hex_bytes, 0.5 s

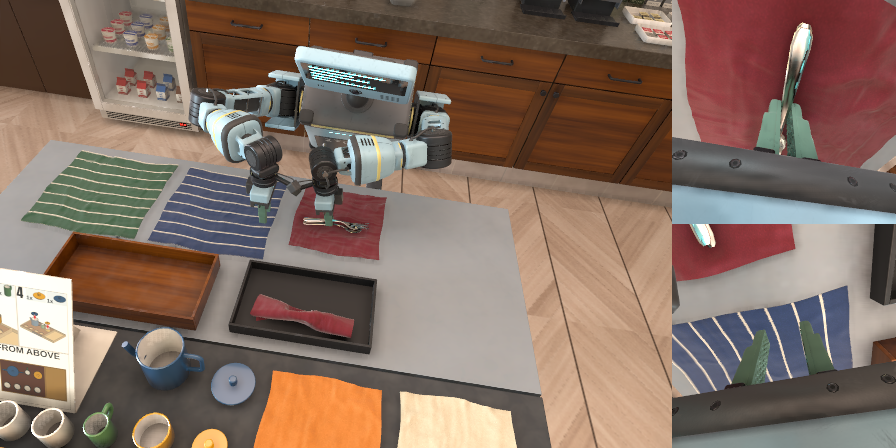R -116 924 891, -1 100 0, -13 0 -99, 35. L 66 979 934, 16 99 -1, 13 -1 99, 9. Base. Camera 1010, 6 73 68, 100 -9 0

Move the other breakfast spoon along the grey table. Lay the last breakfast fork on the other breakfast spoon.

800800800800800800AF88077FF81C800800800F1A800800800
